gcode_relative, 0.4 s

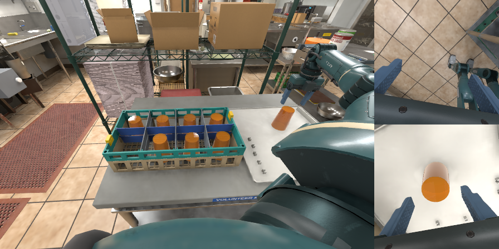R 302 -762 156, 1 0 -100, -63 -78 0, 78. L 374 433 257, 0 0 -100, 0 -100 0, 110. Base. Head -33 42. Camera 99 -46 519, 62 -41 -67, -55 -84 0

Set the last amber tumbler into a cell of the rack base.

T1 G91 G1 X0.5 Y0.7 Z-7.2
